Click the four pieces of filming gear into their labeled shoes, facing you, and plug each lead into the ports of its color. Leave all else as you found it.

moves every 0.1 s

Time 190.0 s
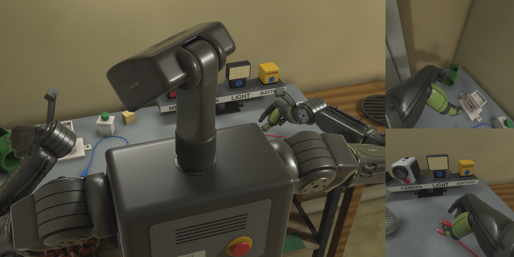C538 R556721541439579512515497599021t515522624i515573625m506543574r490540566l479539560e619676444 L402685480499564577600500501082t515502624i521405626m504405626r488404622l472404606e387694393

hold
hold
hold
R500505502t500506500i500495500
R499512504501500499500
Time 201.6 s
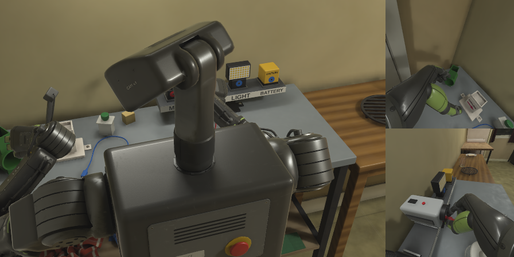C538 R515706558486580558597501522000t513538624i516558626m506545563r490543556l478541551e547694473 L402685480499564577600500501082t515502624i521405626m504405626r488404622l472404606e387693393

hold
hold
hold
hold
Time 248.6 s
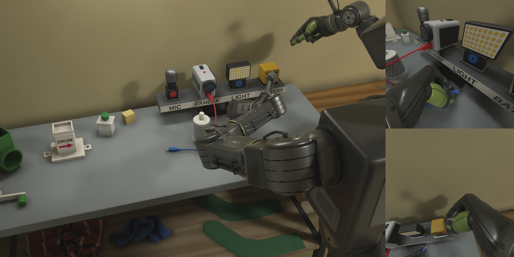C538 R584674591427568498509513599000t515536625i516557625m506544574r490540566l478539560e661672514 L542730565511578561598503478004t517471625i517449625m506456568r490460561l479461555e516687469

L504497497500510500500t500501500i500499500m500500502
L503497498500508500500t500503500i499497501
Lt500504499i499494501
Lt499507499i497479501m500500502r500500502l500500502
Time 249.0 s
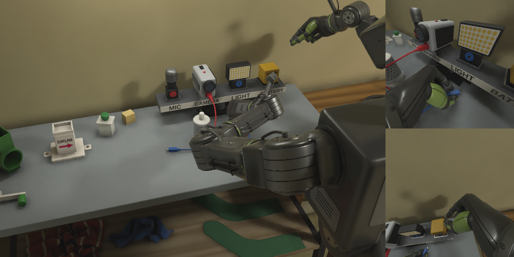C538 R584674591427568498509513599000t515536625i516557625m506544574r490540566l478539560e661672514 L543729564517578560595503470010t517476625i516446626m506456571r490460562l479461556e513686467

Lt499504499i498483500m500500503
Lt498498500i499492498r500500502
Lt498493500i500501499r500500502l500500502
Lt499492500m500500501
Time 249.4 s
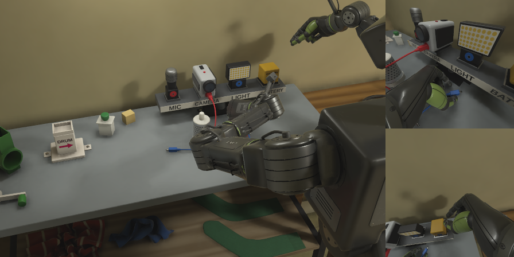C538 R584674591427568498509513599000t515536625i516557625m506544574r490540566l478539560e661672514 L543729564517578560595503470014t515474624i515435626m506456573r490460565l478461559e513686467

Lt500495500
hold
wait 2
L499499499
hold
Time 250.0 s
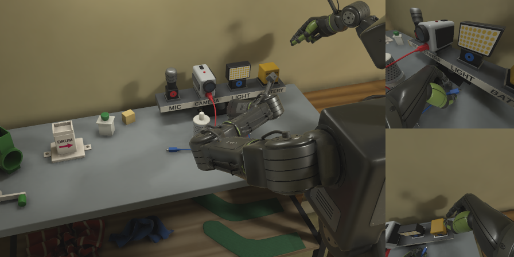C538 R584674591427568498509513599000t515536625i516557625m506544574r490540566l478539560e661672514 L543729564517578560595503470010t515471624i515435626m506456574r490460566l478461559e512686467

hold
hold
L501500498500499500500t500496500i501506500
L503500498e503498503
L502500498500499500500t500496500i501507500
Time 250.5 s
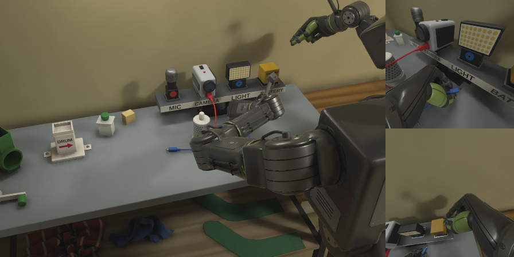C538 R584674591427568498509513599000t515536625i516557625m506544574r490540566l478539560e661672514 L543730564516578560596503471005t515468624i516440626m506456574r490460566l478461559e513686467

Lt500496500i501506500
L500499499t500496500i501506500
Lt500498499i501505498
Lt500493497i501509496m500500498r500499499l501500499
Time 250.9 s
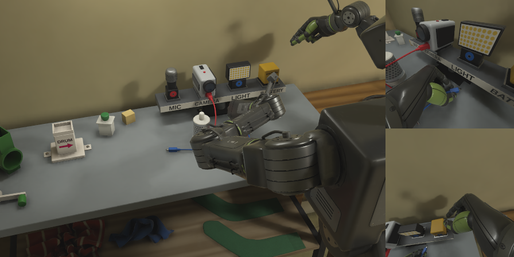C538 R584674591427568498509513599000t515536625i516557625m506544574r490540566l478539560e661672514 L543729564516578560596503471002t516467625i516443627m506456574r490460566l478461559e513686468

Lt500492497m500500497r500500497l501500497
Lt500493498i500506498m500500497
Li501505498m500500497r500500497l500500497
L500497498m500500497r500500497
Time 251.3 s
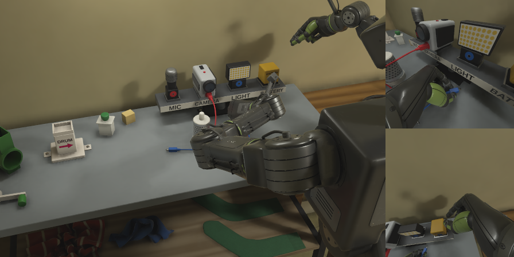C538 R584674591427568498509513599000t515536625i516557625m506544574r490540566l478539560e661672514 L544730564516578560596503471002t515467624i516444625m507456570r490460562l479461556e513686468

L503487493i501506498m500500497r500500497l500500498
L509476487501501499500
L523471484502503499500m500500497r500499498l500499498
L537471483503505498500t501492498i501508498m500500497e504496505
